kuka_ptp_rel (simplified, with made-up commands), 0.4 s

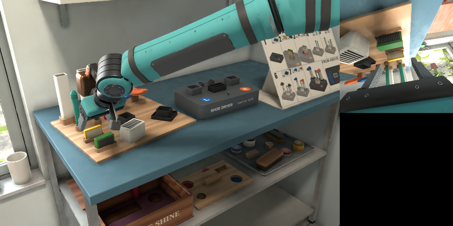R joints -35 5 108 -37 38 58, 714 361 84, 65 1 -76, -1 100 0, 78. Camera -53 698 471, 71 -57 -41, -64 -77 -3

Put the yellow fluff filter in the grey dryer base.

PTP_REL {A1 1.24, A2 2.51, A3 -0.14, A4 -1.23, A5 -2.57, A6 0.90}
